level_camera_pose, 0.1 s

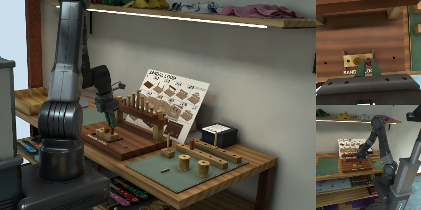R -170 523 1574, 21 96 17, 68 -1 -73, 16. Base. Camera 626, 1 26 96, 100 -5 0
R458631643521596517568499427016 B500500500

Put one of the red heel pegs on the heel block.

R457632643521596517568499427000
